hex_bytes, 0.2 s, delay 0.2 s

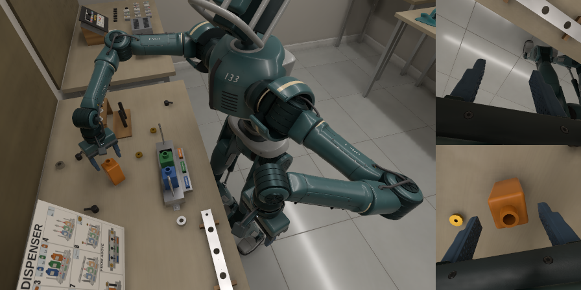R -421 746 600, -1 100 0, -69 -1 -72, 76. L 93 626 277, 0 100 1, -51 -1 86, 60. Base. Camera 1687, -1 74 67, 100 2 0

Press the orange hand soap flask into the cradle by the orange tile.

8037FF88B8008008004E480080080080080080074F800800800
